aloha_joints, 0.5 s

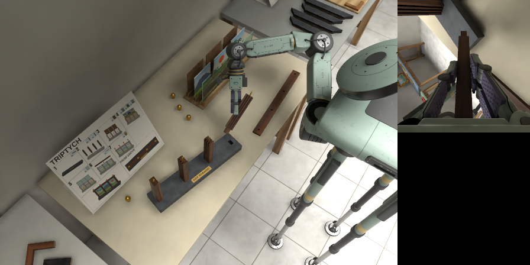R joints 66 109 -78 114 -26 84 20, 543 94 147, -42 52 -74, 34 -66 -66, 21. Torso joints 608. Base. Camera 157 883 1360, 31 -42 -85, -81 -59 0
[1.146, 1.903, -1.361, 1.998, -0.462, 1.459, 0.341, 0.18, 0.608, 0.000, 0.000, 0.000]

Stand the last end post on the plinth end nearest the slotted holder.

[0.982, 1.921, -1.323, 1.929, -0.492, 1.592, 0.814, 0.08, 0.606, 0.000, 0.000, 0.000]
